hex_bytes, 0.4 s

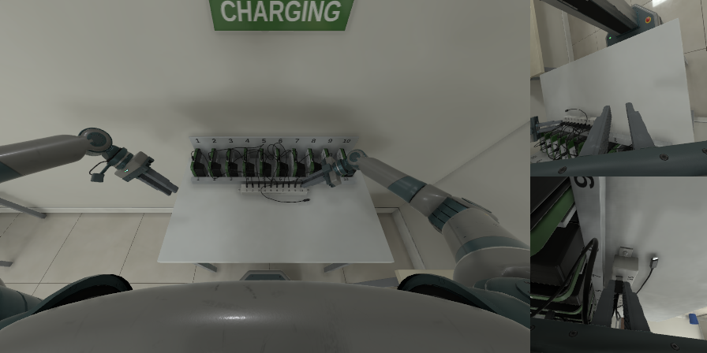R 192 741 456, -71 71 0, 0 0 -100, 15. L -353 586 330, 55 82 -15, -83 55 0, 28. Base. Head 0 56. Camera 805, 0 83 56, 100 0 0

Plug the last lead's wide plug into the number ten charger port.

84F7FD852800800800FFF800800800800800800C83800800800800800
